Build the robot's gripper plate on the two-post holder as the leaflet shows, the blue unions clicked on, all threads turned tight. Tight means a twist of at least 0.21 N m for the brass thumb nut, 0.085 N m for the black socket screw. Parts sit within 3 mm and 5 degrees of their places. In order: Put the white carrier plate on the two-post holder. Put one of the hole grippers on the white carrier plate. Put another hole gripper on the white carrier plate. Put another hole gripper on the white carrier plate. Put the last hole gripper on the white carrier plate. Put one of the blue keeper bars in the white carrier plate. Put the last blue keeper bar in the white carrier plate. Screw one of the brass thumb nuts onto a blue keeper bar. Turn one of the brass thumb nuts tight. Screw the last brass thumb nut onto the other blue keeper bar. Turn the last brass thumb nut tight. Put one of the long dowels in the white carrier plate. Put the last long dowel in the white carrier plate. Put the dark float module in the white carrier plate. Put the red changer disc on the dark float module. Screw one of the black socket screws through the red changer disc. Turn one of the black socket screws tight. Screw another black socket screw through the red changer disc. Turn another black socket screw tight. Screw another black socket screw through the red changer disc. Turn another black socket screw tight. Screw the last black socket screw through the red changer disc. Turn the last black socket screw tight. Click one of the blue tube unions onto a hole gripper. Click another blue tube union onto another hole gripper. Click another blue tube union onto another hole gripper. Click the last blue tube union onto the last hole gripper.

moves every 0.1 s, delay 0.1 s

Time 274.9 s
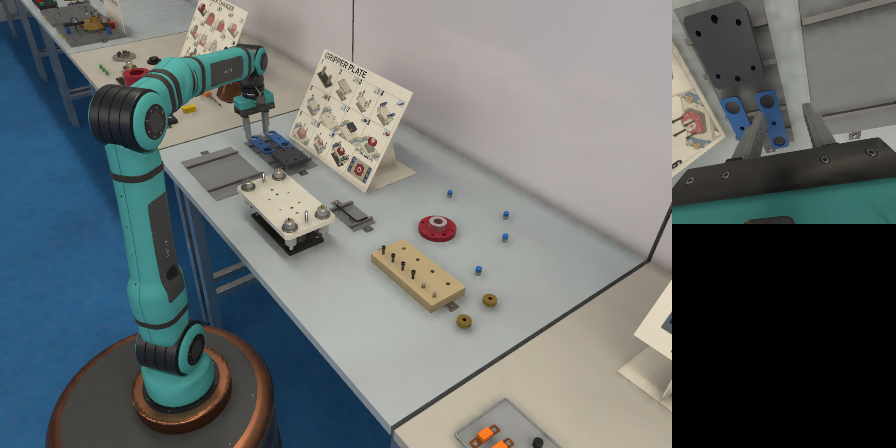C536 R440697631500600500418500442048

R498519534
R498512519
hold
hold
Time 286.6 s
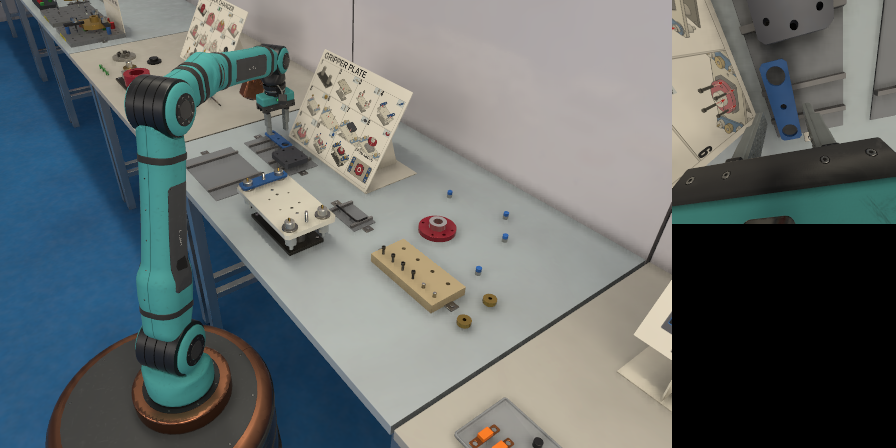C536 R453704647500600500417500444048

R500524500
R500516499
R500509499501500499500
hold
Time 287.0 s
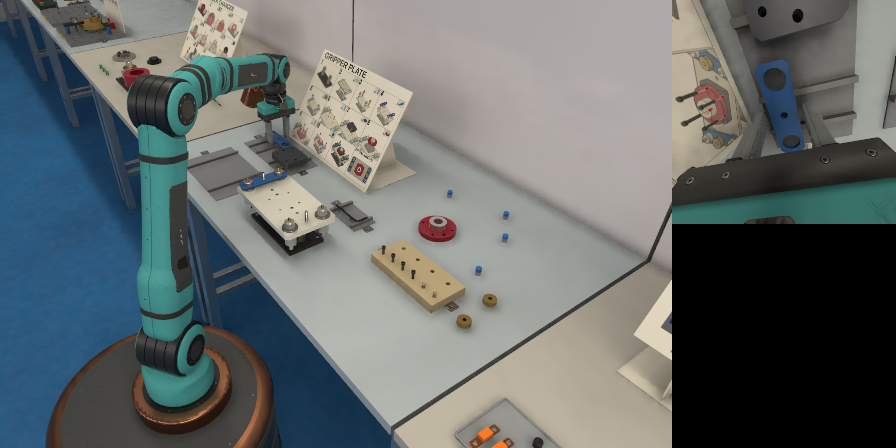C536 R453710648500600500417500444048

R499500499501500500460
R499498499500500500460
R499498499500500500460
hold
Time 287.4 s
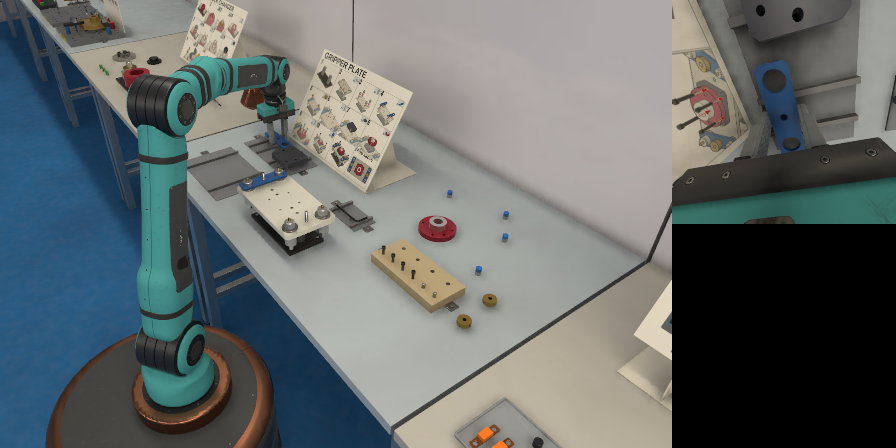C536 R453711648500600500417500444035

hold
hold
R500489499500501500500
R500477497500504500500
R501460492500509500500
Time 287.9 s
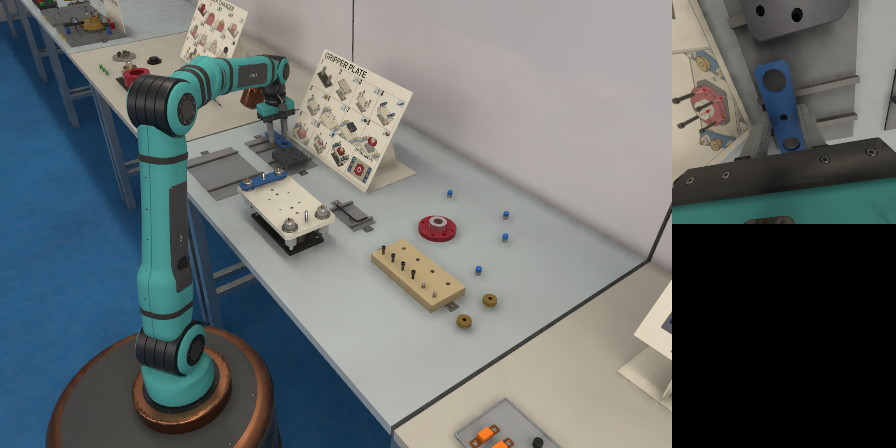C536 R453709648500600500417500445035

R503448483500514500500
R506443471500518500500
R509445458500520500500
R511452446500522500500
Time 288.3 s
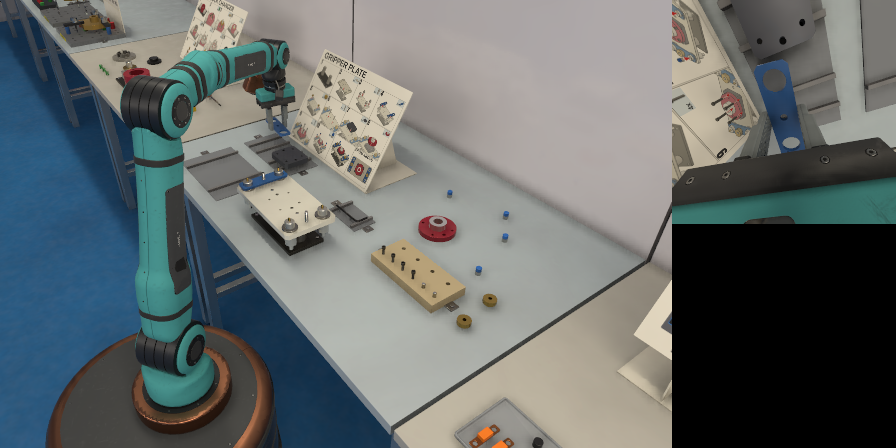C536 R454693641500600500409500459035

R512460437500522500500
R514469431500522500500
R514477428500522500500
R515483426500522499500
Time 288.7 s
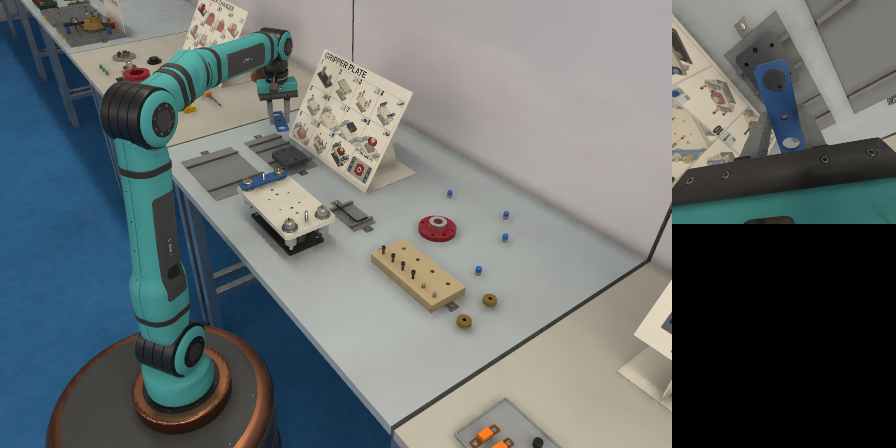C536 R458683622500600501402500481035

R515488425499522499500
R515492424499522499500
R515494424499522500500
R516496424500522500500
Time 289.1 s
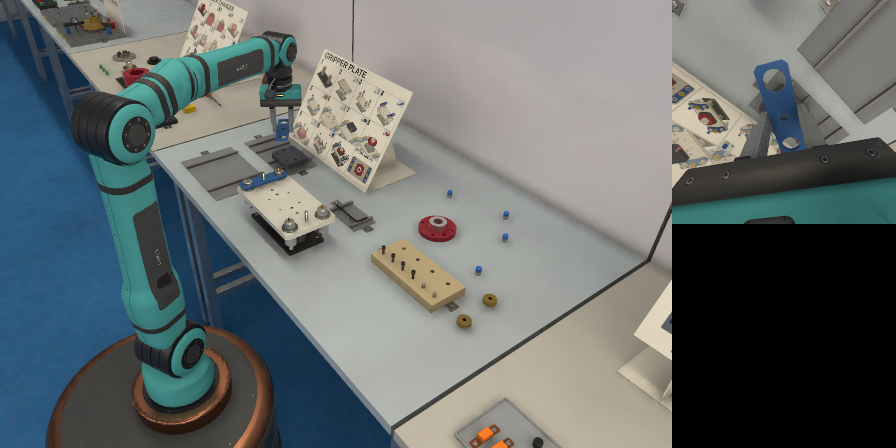C536 R462680602500600500400500502035

R516496424500522500500
R516497424500522499500
R515497424499522499500
R515497424499523499500
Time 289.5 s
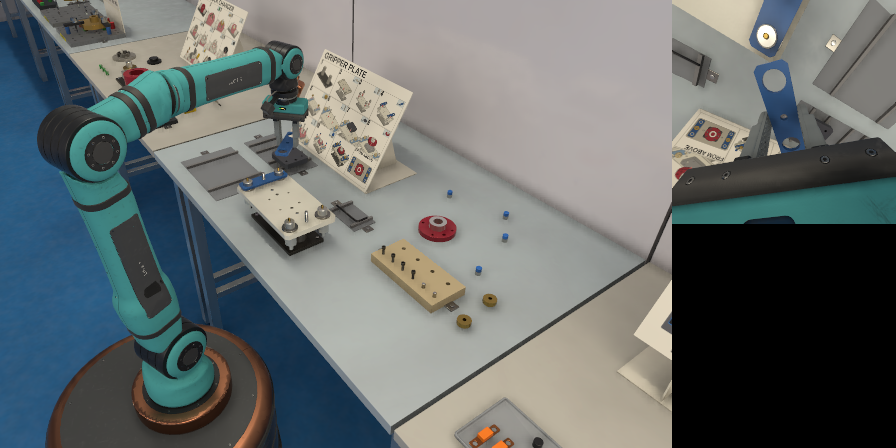C536 R468679576500600501404500528035

R515497424499523500500
R516498424499522500500
R516498424499522500500
R516499424499522499500
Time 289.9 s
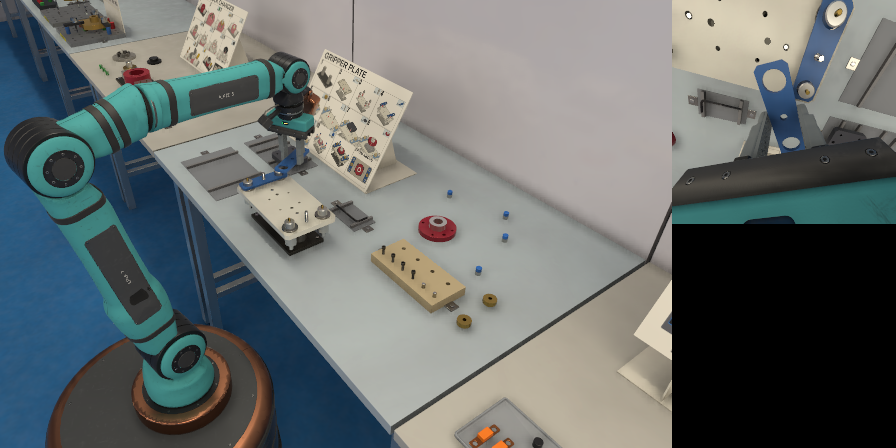C536 R473679554499600501413499550035

R516499424499522499500
R515500424499522499500
R515501425499522499500
R515504428499521500500
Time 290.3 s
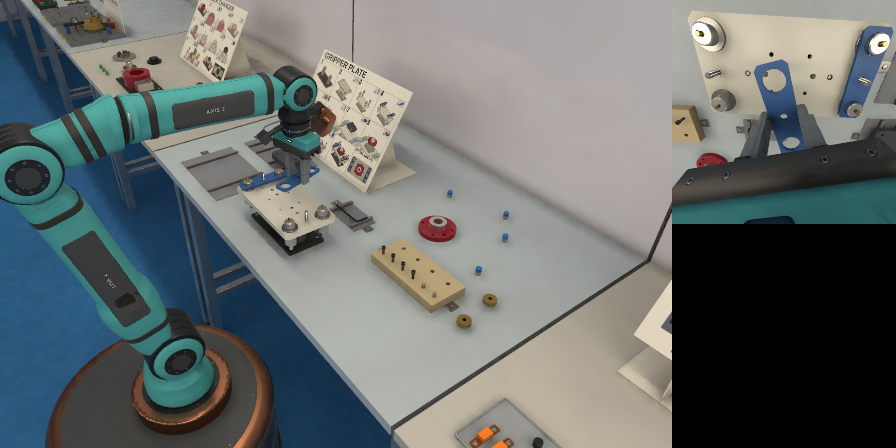C536 R477679531500600501427499569035

R514506433499520500500
R511509446499516500500
R508510460499512499500
R504508476499507499500
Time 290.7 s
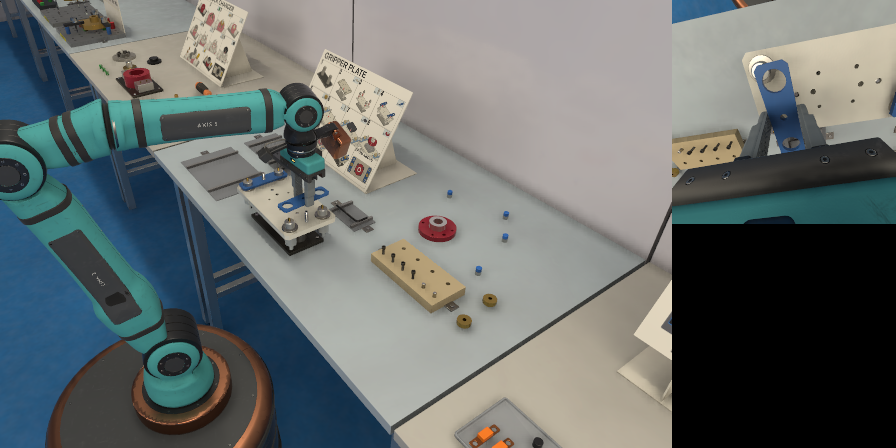C536 R481681514500600501440499580035

hold
hold
hold
hold
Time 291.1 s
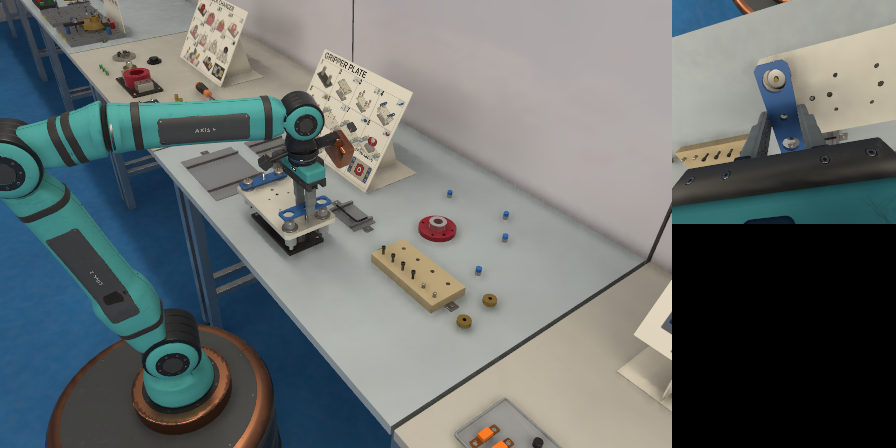C536 R482683510500600500444500583035

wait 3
R499499500
hold
hold
R499500501
R500501501
R500503501
R500504500
R500506500500501500500
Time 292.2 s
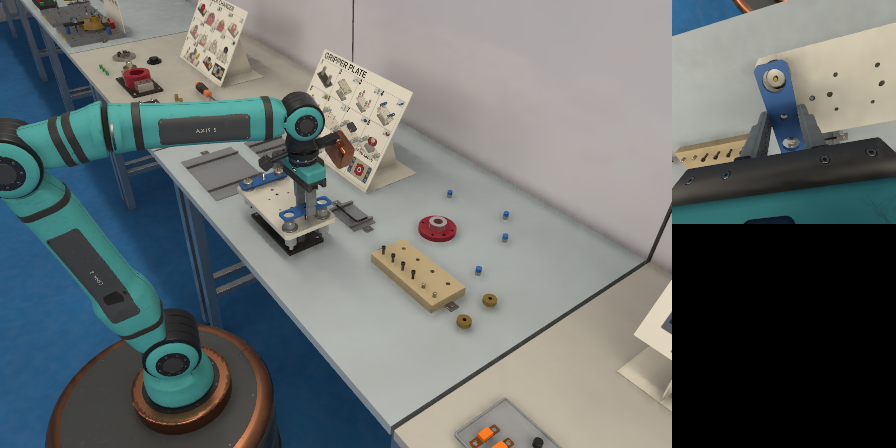C536 R482684511500600500444500583035

R499506500
R499507500
R499507500500500500500
R499507499
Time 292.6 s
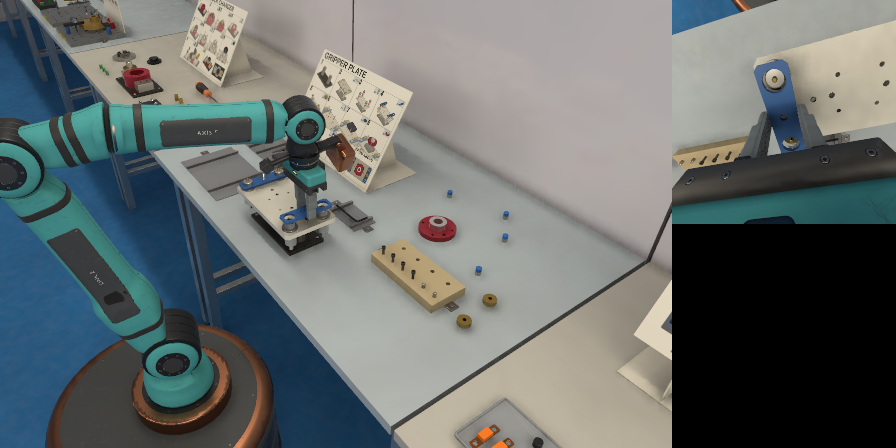C536 R482686511500600500445500583035

R499507499
R499507499
R499507500
R499507500
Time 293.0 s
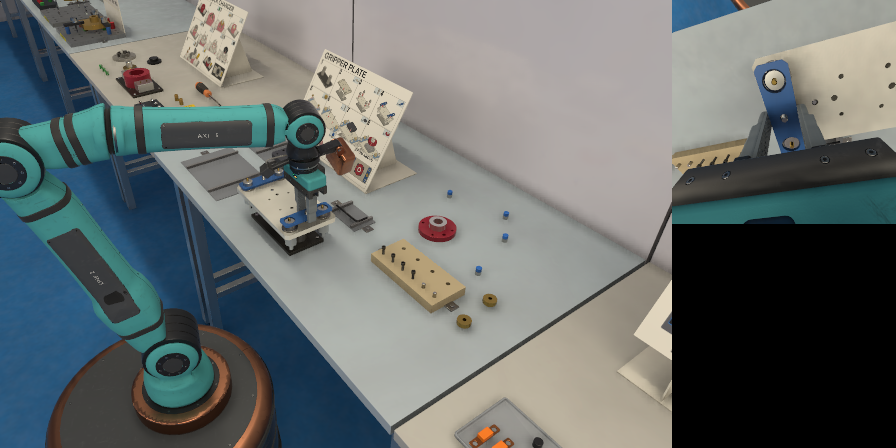C536 R482688510500600500444500583035

R499507500
R499506500
hold
R499501499500500500513
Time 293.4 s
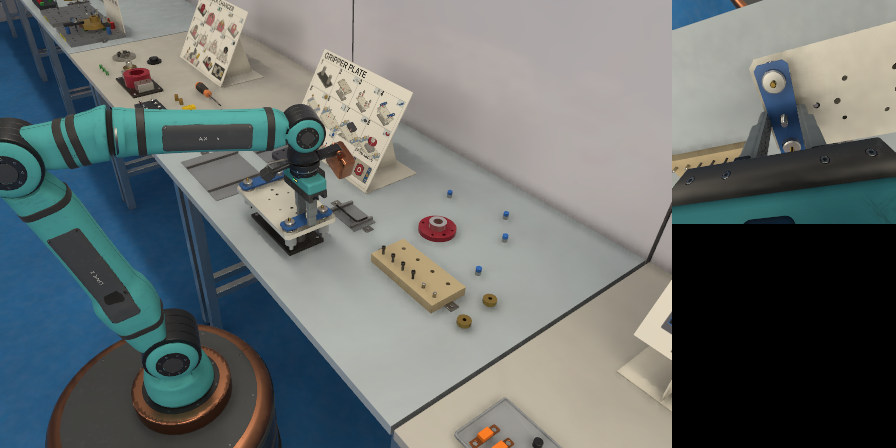C536 R482690511500600500444500583035

hold
hold
hold
R499499500
hold
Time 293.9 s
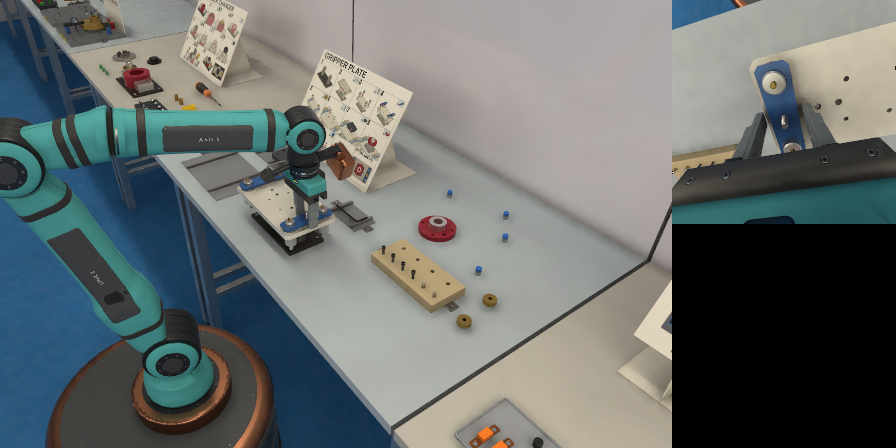C536 R482691511500600500444500583048

hold
R499489500
R500479499
R503467497500497500500
R508461493500493500500
R521465483500488500500
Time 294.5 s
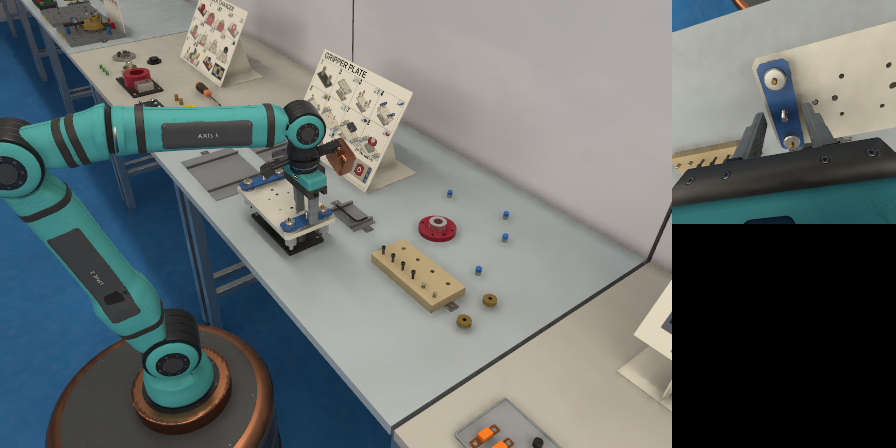C536 R483685510500600500443500582048

R535473473500484500496
R548486463500480500500
R556496458500478500500
R559505455499477500500
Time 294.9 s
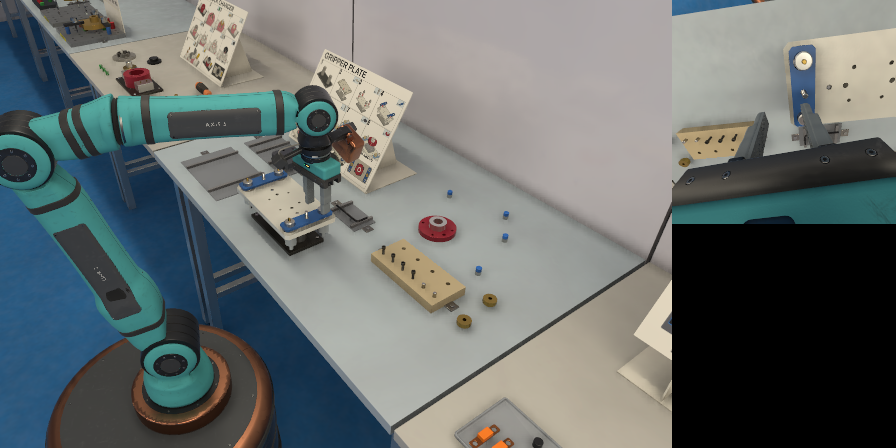C536 R493677503500600501430499572044

R560511454499477500500
R560515454499477499500
R560517454499477499500
R559519454499477499500
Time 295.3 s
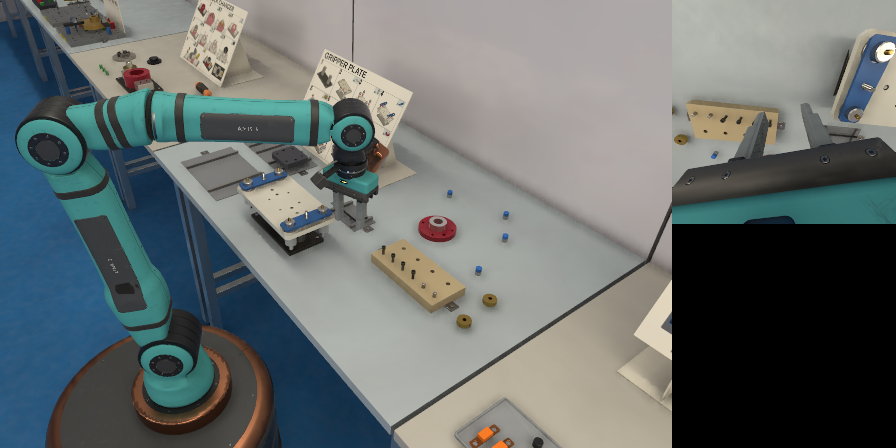C536 R511680489500600501415499553044

R559520454499477499500
R559521455500477500500
R559521455500477500500
R559521456500477500500
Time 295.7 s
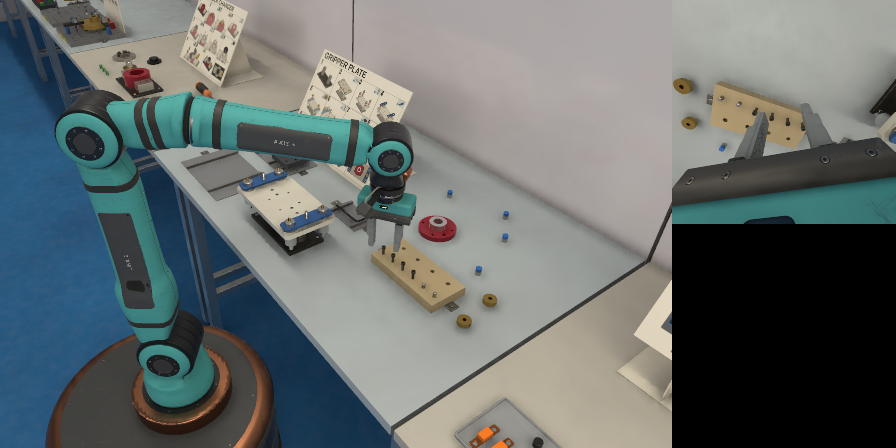C536 R529686475500600501405500531044

R558522456499477499500
R558523456499477499500
R557524457499477499500
R555525459499477499500
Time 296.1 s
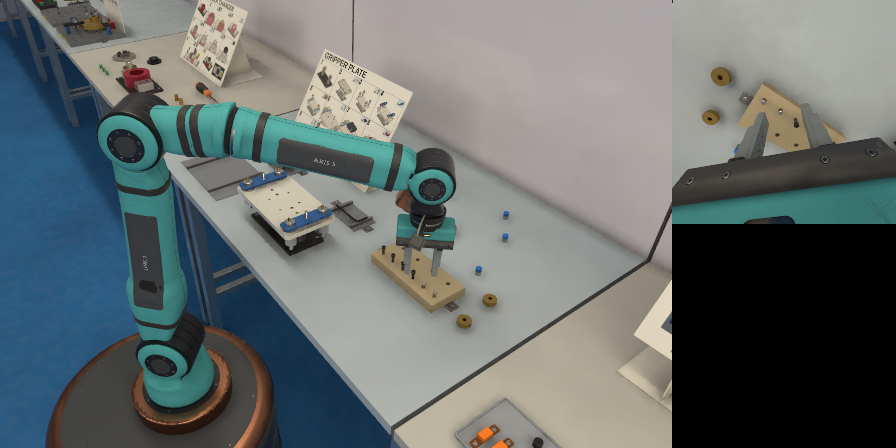C536 R547693462500600501400500507044

R550526462499479499500
R540524470499483499500
R528521479500487500500
R515514488
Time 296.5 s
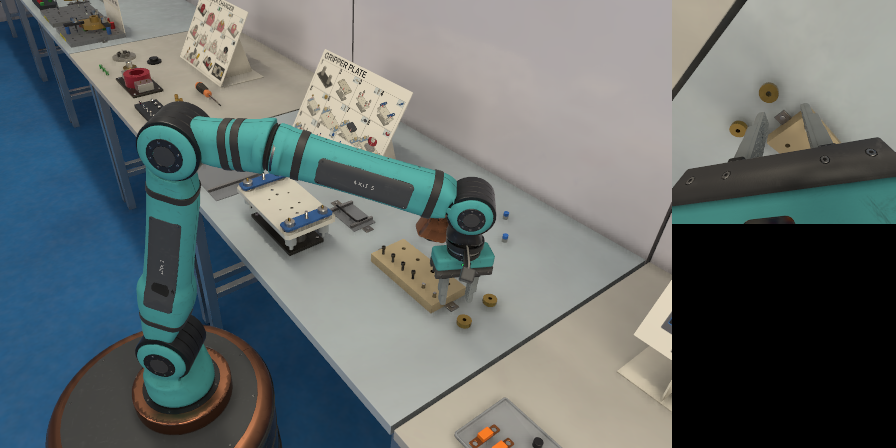C536 R562702450500600500401500485044

hold
hold
hold
hold
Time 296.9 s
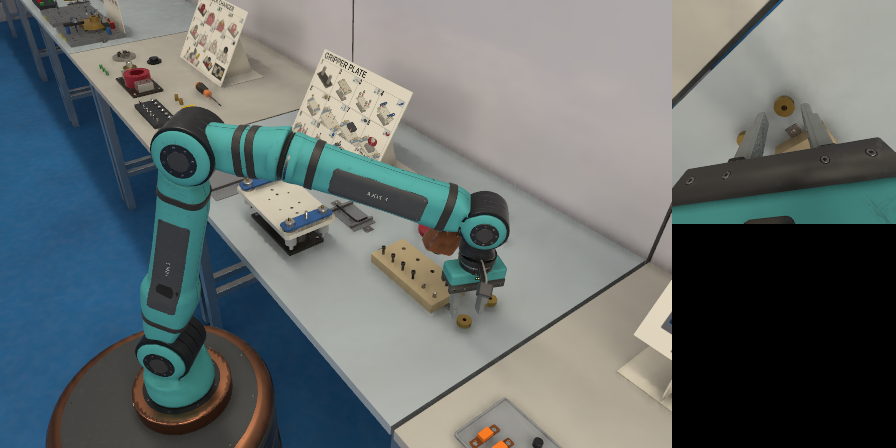C536 R565704448500600501402500480044

hold
hold
R499498501
R499498502
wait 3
R498506501
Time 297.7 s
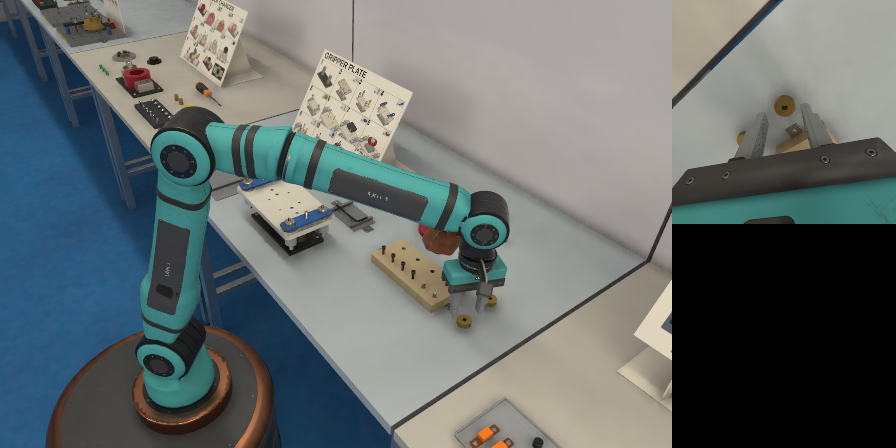C536 R565704448500600501402500481044

R497513501
R497519501
R498519500
R499514500
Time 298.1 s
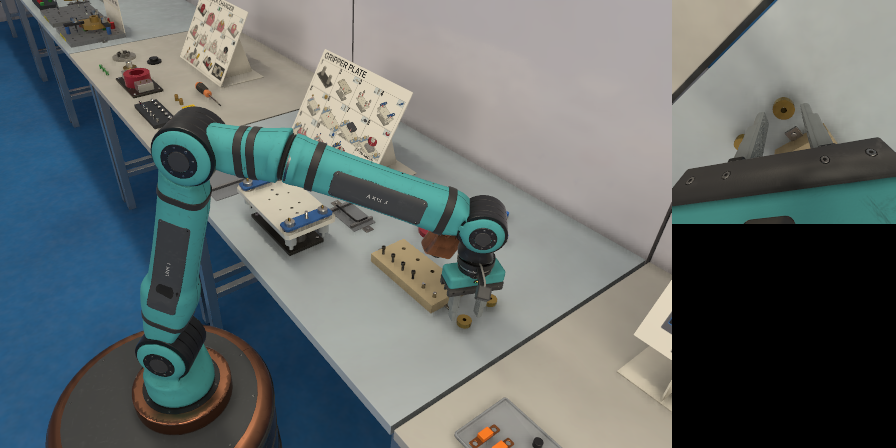C536 R565708449500600501402500481044

hold
hold
R499499501499500499460
R499499501499500499460
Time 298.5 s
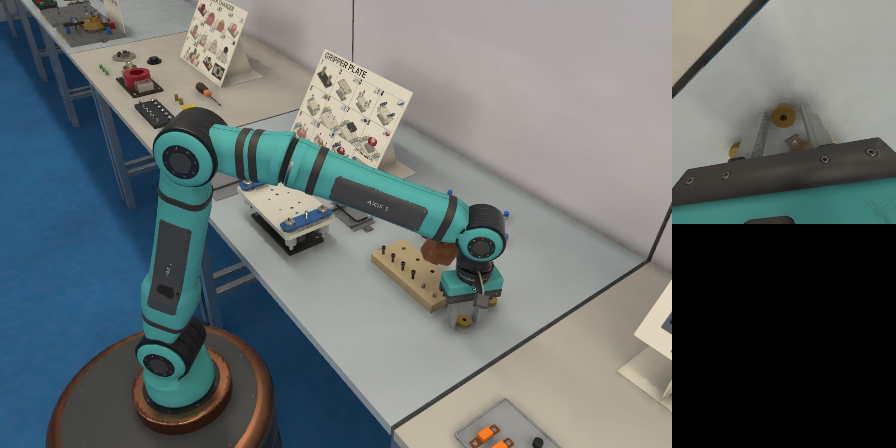C536 R565711448500600501402500481044

R499498501500500499460
R499498500500500500500
hold
R499499500500500500490
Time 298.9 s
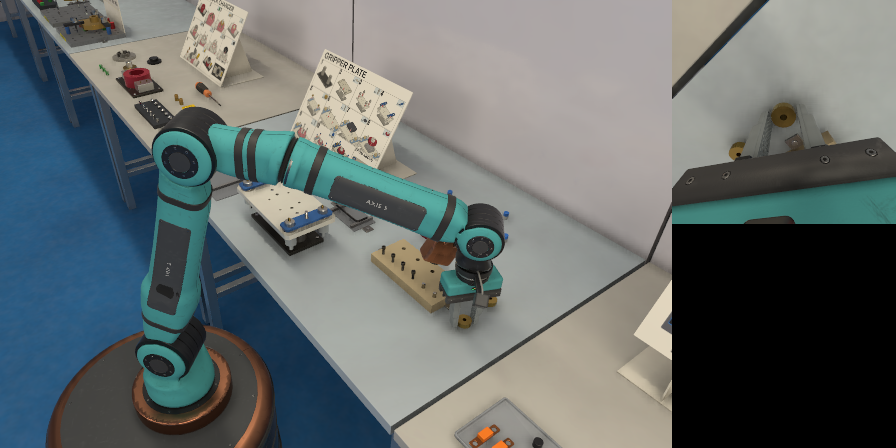C536 R565711449500600500402500481030

R499498501500500500490
R499498501500500500490
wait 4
R497490501500498500500
R493480504500495500500
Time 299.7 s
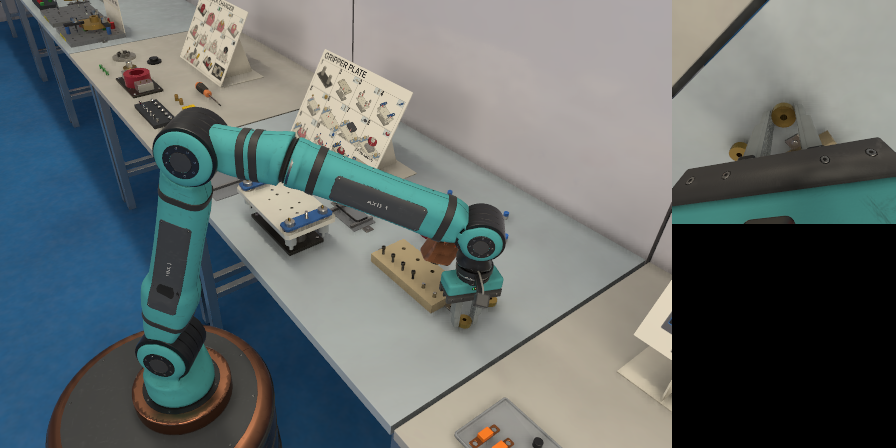C536 R565711449500600500402500481029

R481470513500489499500
R468465523500484499500
R455465533500479500500
R448466539500476500500
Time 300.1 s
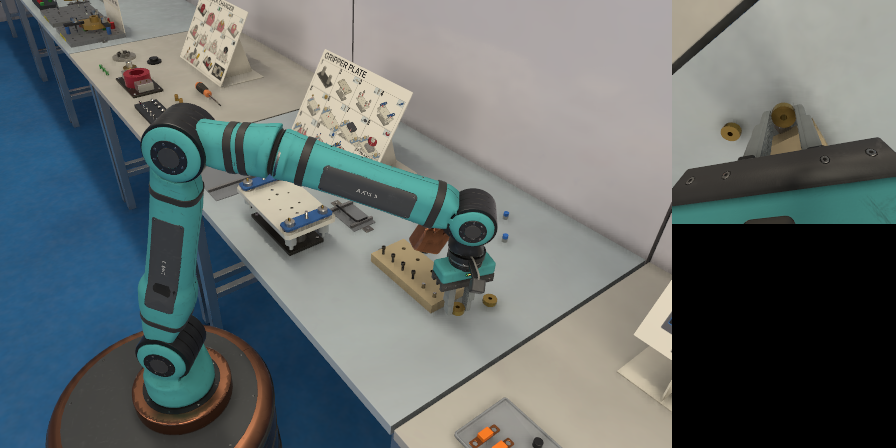C536 R558702454501600500406501467029

R443470542500475501500
R441473543500474500500
R439476544500474500500
R438478545500473501500
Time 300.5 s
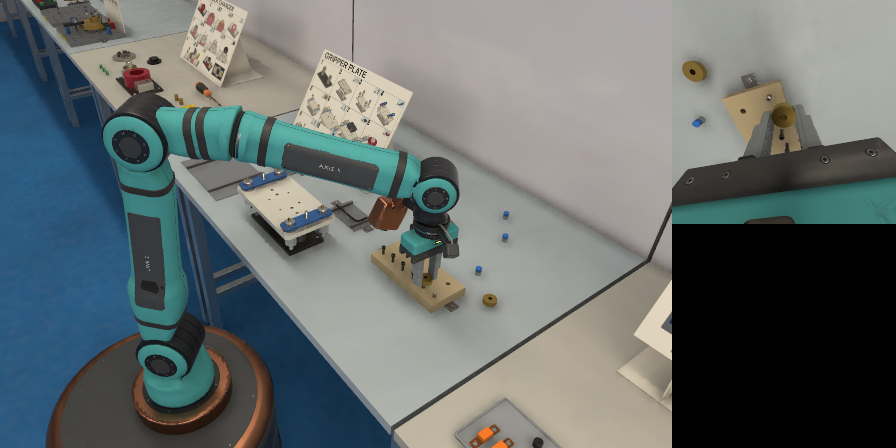C536 R541694467501600500418501443029

R438479545500474501500
R438480545500474501500
R437481545501474501500
R437481545501474500500
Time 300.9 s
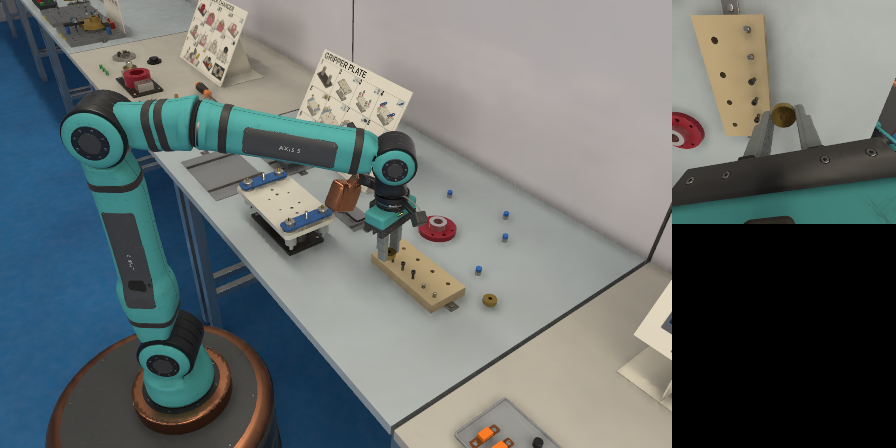C536 R522688480500600500437500423029

R437481546501473500500
R437482546500473500500
R437483546500473501500
R438485545500474501500
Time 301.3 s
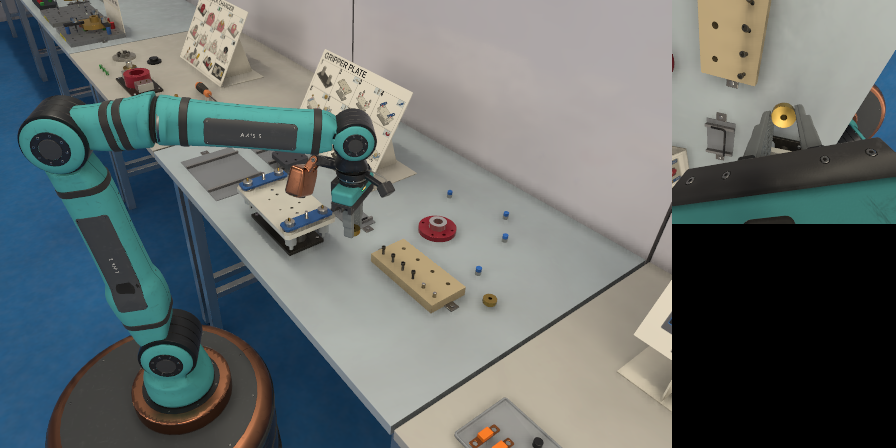C536 R506683493501600500458500409029

R440488544501475501500
R443491541501476501500
R454496533501480500500
R466501525501485500500
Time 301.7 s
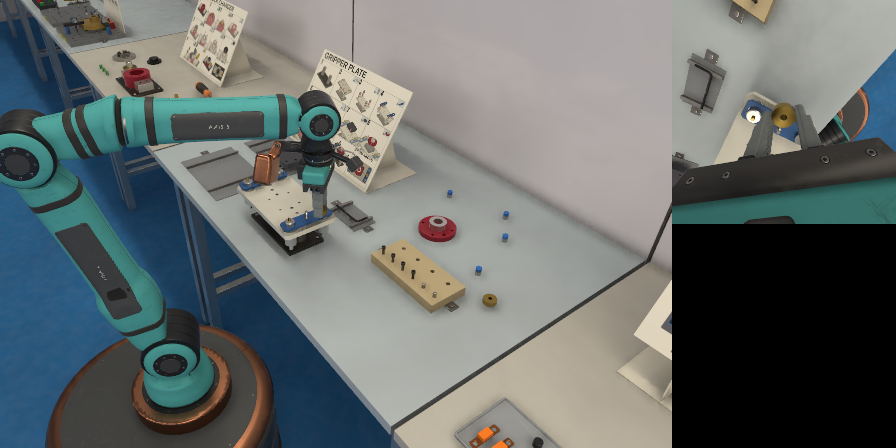C536 R487680507500600500485500401029

R479503515
R489503508500495501500
hold
hold
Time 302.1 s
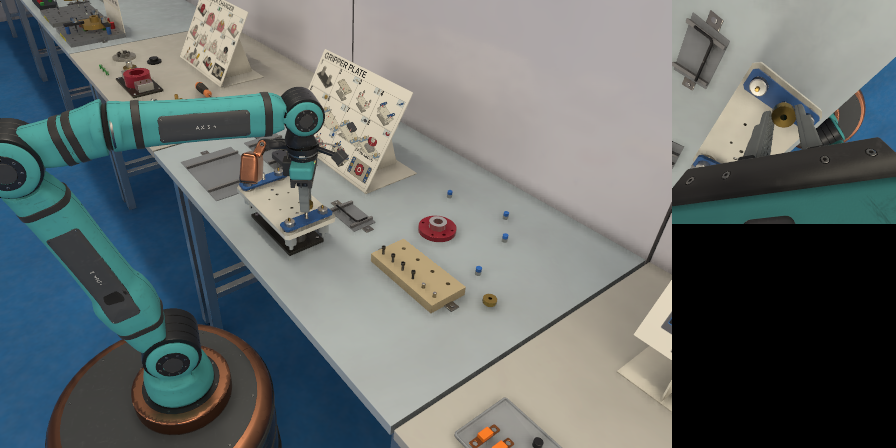C536 R482681511500600500493500400029

R499499500500500500500
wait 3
R499499499
hold
hold
R499499499
R498500499
R498502499
R498504499
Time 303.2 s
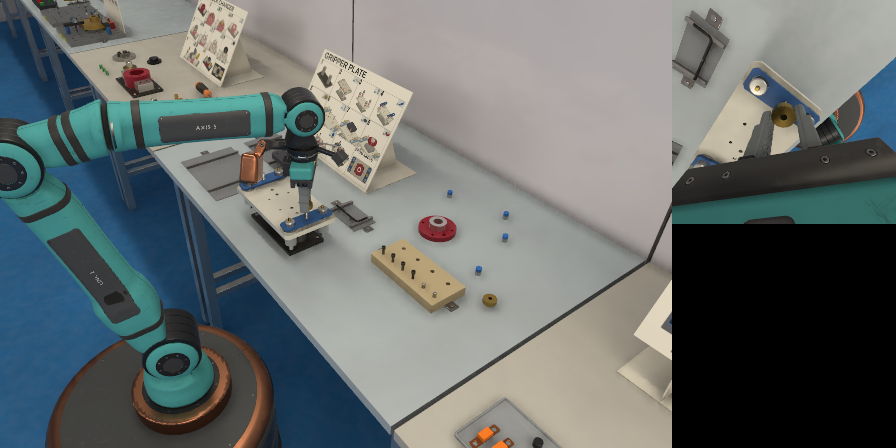C536 R482681511500600500493500400029

R499506499
R499507499
R499507499
R499507500
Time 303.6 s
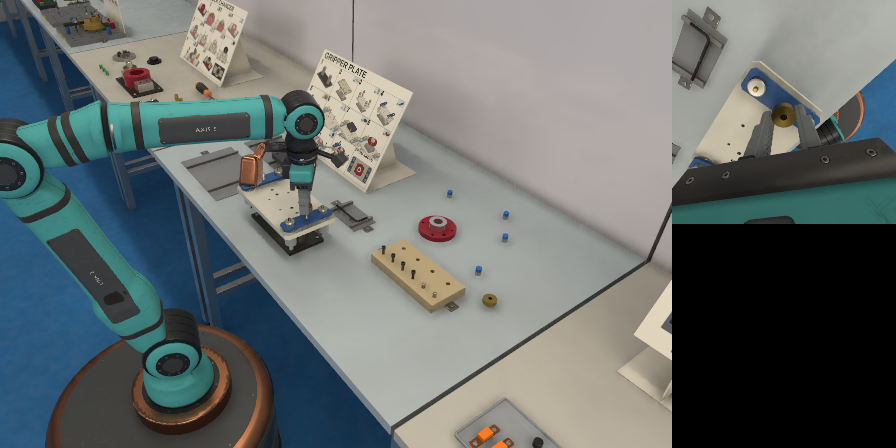C536 R482683511500600500493500400029

R499507500
R499506500
R499504499
hold
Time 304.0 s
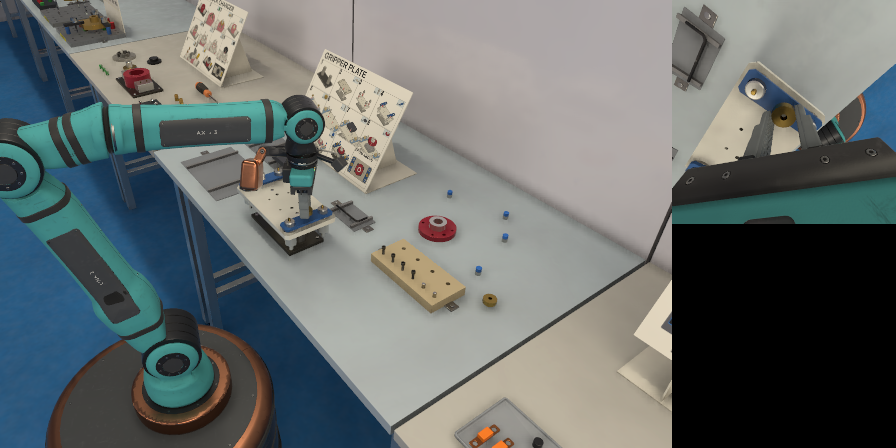C536 R482686511500600500493500400029

hold
R499500499500513500500
R499500500500528500500
R499500500500547500500
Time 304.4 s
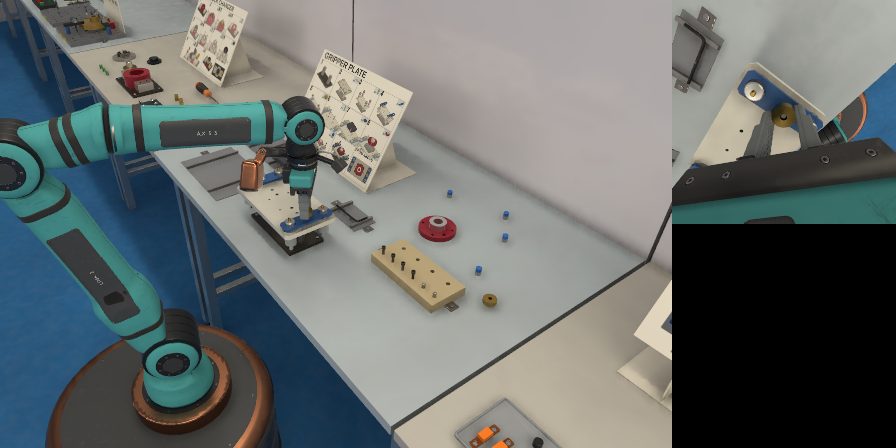C536 R482686511500600500484500401029

R499501499500561500500
R499501499500570500500
R499501499500574500500
R499501499500575500500
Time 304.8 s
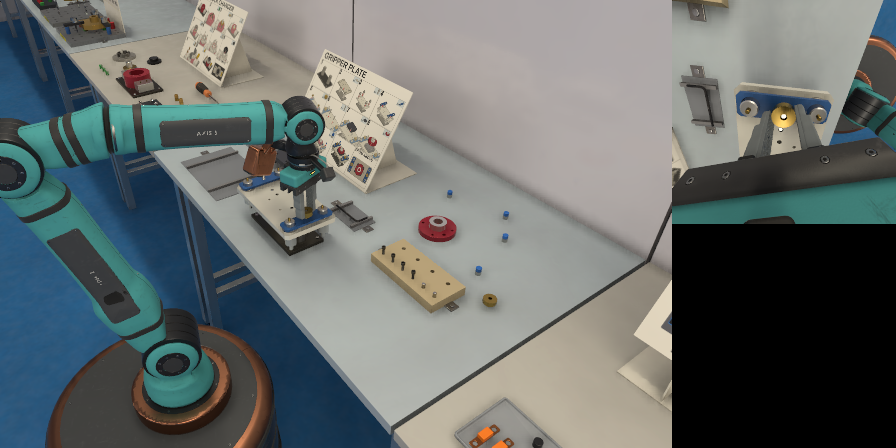C536 R482686511500600500426500433029

R498501499500576500500
R498501499500576500500
R498501498500577500500
R498501498500577500500
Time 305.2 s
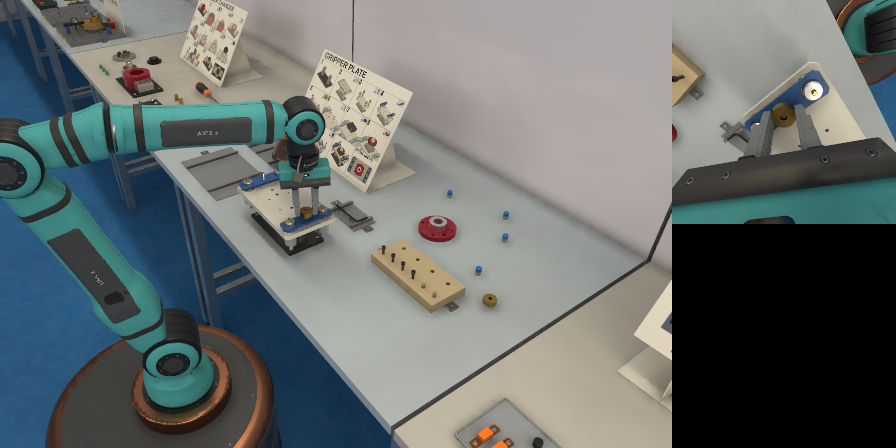C536 R482686511500600500400500505029

R497501498500577500500
R497501498500576500500
R497501498500576500500
R497501499500576500500
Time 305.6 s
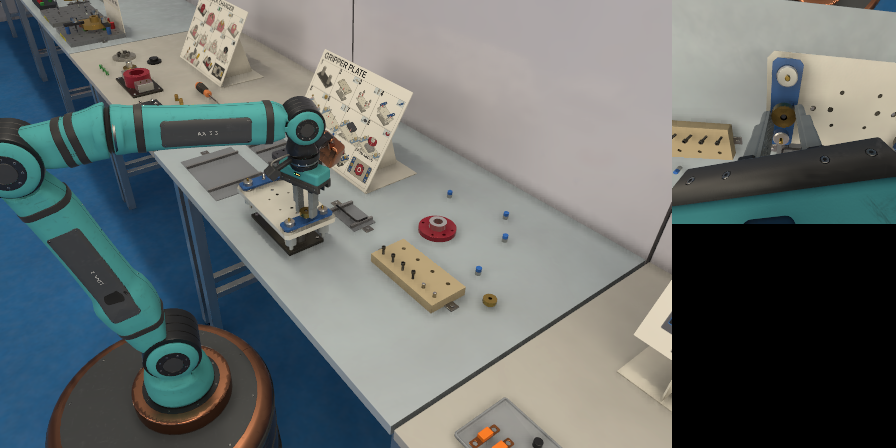C536 R482686511501600500434500576029

R497501499500577501500
R496501499500577501500
R496501499500577501500
R496501499500576501500
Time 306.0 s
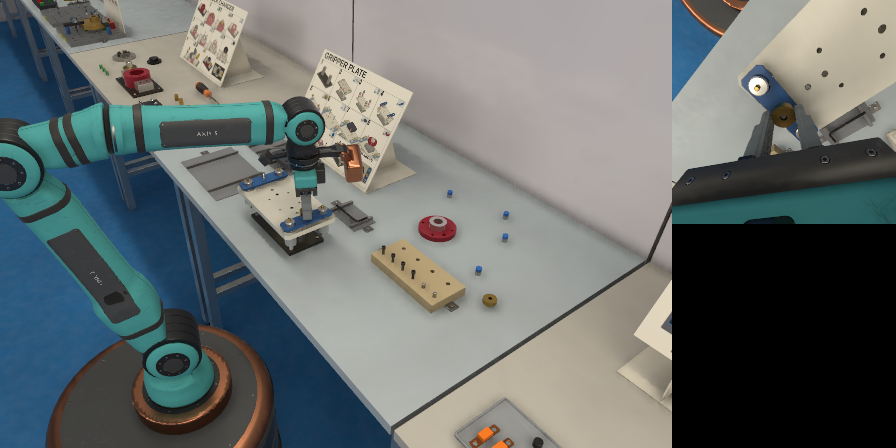C536 R482686511501600500509499600029

R496501500500576501500
R496501500500576501500
R497501500500577501500
R497501500500577501500
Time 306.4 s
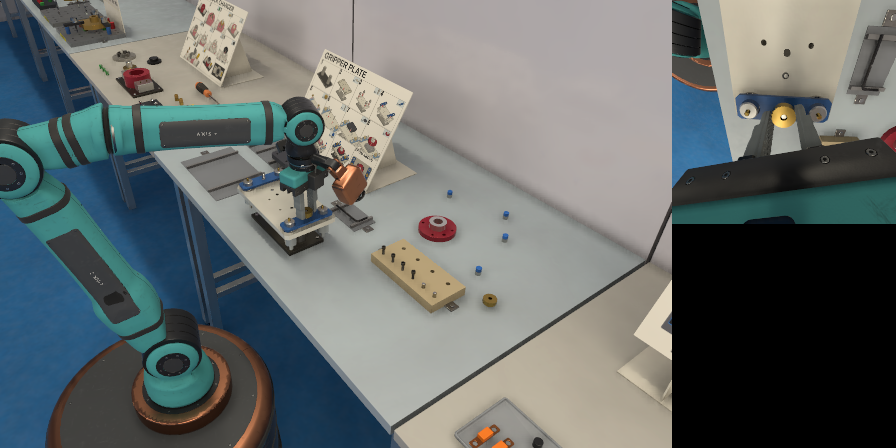C536 R482686510501600500571499571029

R497501500501577501500
R497501501501576501500
R497501501501576501500
R497501501501576501500
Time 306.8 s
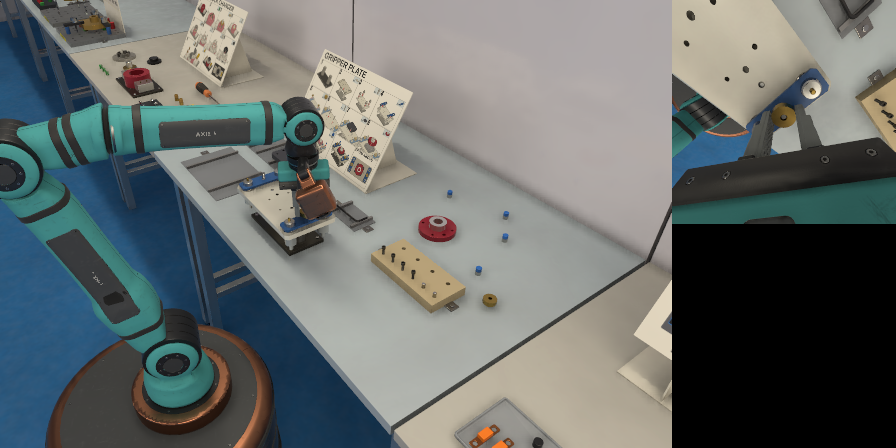C536 R482686510501600500599499488029

R498501501501575501500
R498501501501568501500
R498501501501557501500
R498501500501538501500
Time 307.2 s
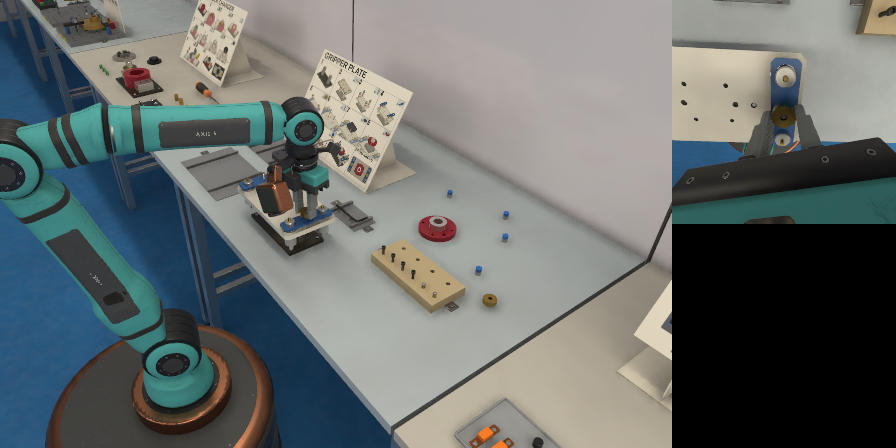C536 R482686510501600500571499430029

R498500500501522501500
hold
hold
hold
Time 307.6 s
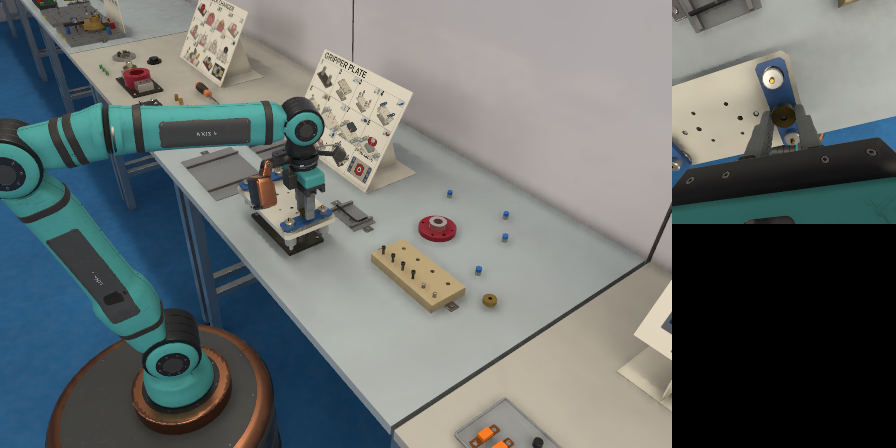C536 R482686510501600500551500414029

hold
R499499500500500500500
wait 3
R499499500500486500510
R499500500500471500509
R499500500500451500500
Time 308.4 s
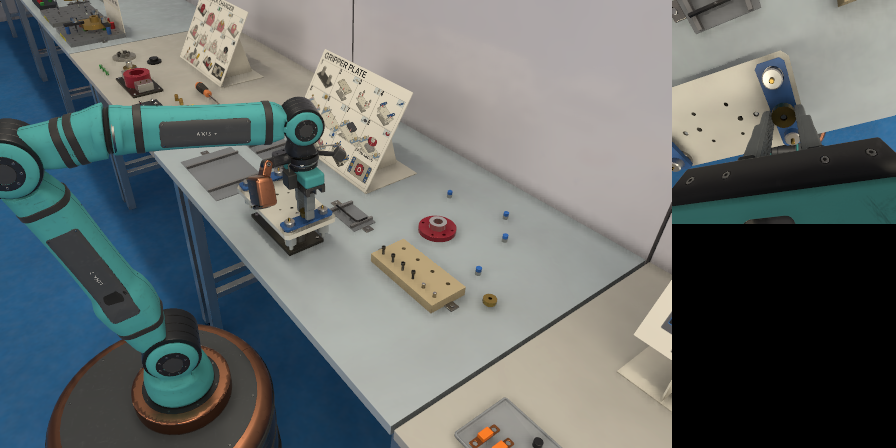C536 R482686510500600500555500417039

R499500500500437500500
R499500500500428500500
R499499500500423500500
R499499499500422500500
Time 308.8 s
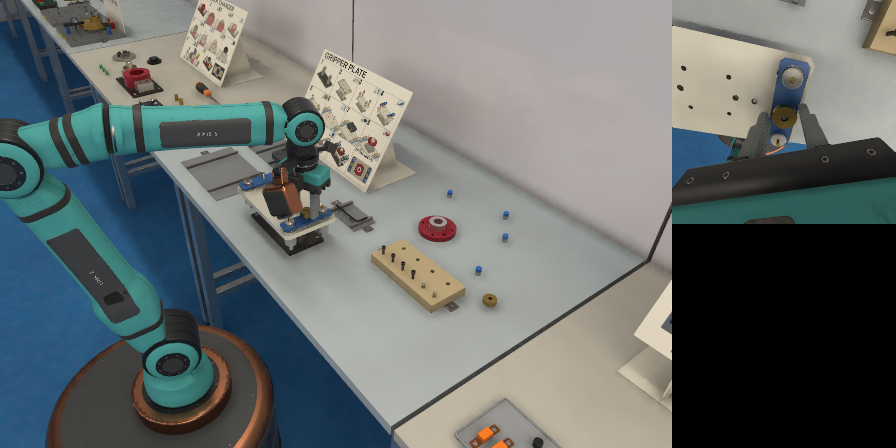C536 R482686511500600500594500466038

R498499499500421500500
R498499499500421499500
R499499500500421499500
R499498500500421499500
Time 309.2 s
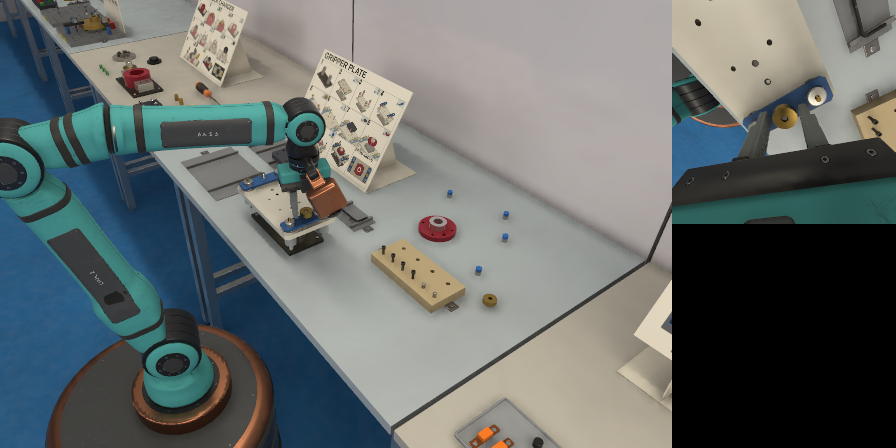C536 R482686511500600500588500547038

R499498500500421499500
R499498500500421500500
R499499499500421500500
R499499499500421500500
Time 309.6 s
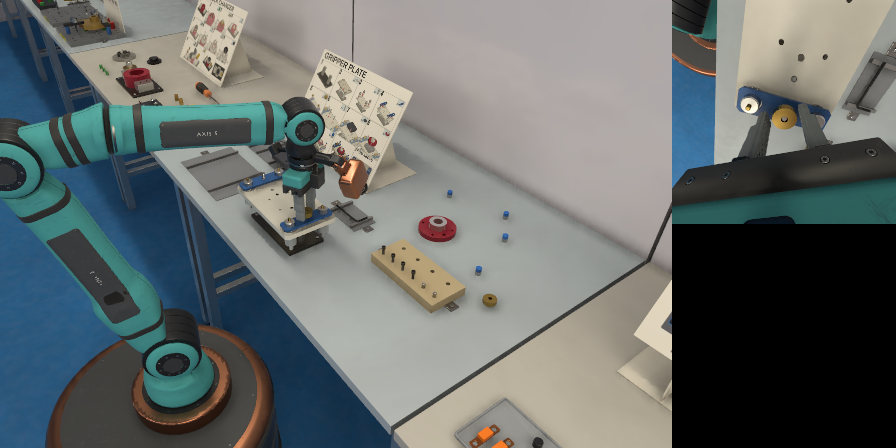C536 R482686511500600500535500594038

R499499499500422500500
R499498500501422500500
R499498500501422500500
R499499500501421500500
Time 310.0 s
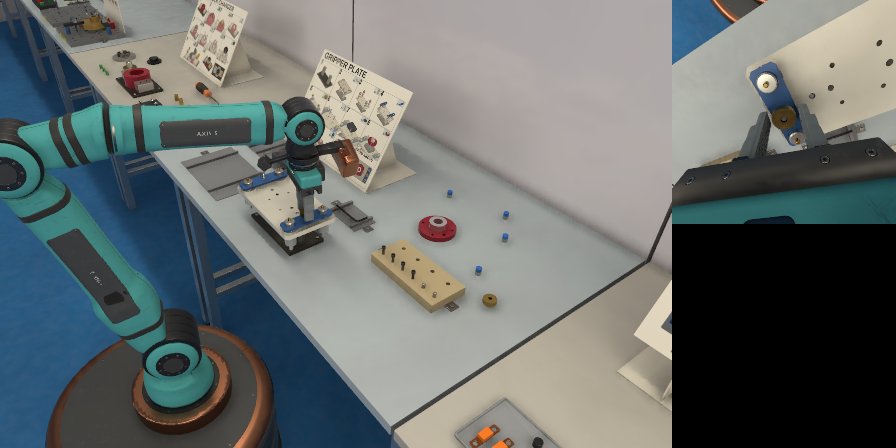C536 R482686511500600500445500584038

R499499499500421500500
R499499499500421500500
R499499499500421500500
R499499500500421500500
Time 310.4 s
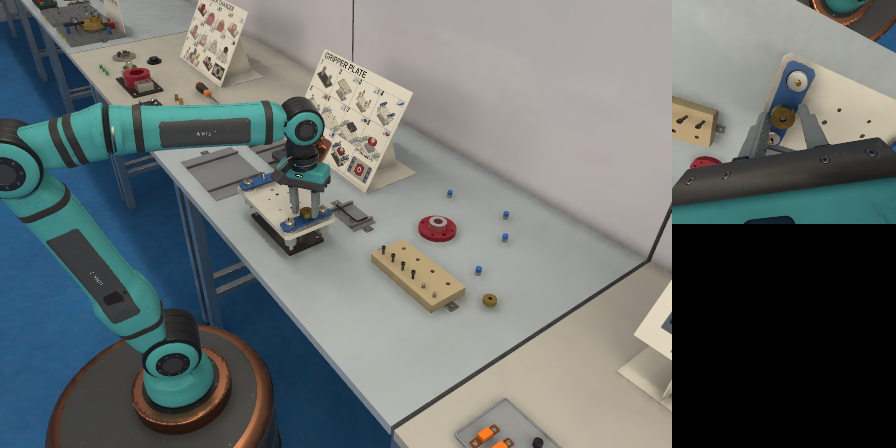C536 R482686511500600500401500516038

R499499500500421500500
R499498500500421500500
R499498500500423500500
R499498499500431500500
